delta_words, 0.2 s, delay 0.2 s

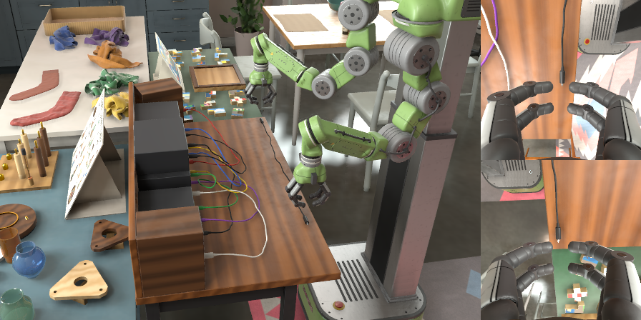R 92 937 1972, 0 100 0, -99 0 -17, 20, tips 19 -18 130, 18 18 130, -18 18 130, -18 -19 130. L 214 946 1280, 0 100 1, 99 0 16, 21, tips 18 18 130, 18 -19 130, -18 -18 131, -18 18 131. Base. Camera 1022, 1 53 85, 100 -1 0

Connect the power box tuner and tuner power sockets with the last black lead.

R right 3 down 18 near 12 open 1t500500500i500500500m500500500r500500500 L left 2 down 16 away 11 tipaway 0 open 1t500500500i500500500m500500500r500501500 B500500500
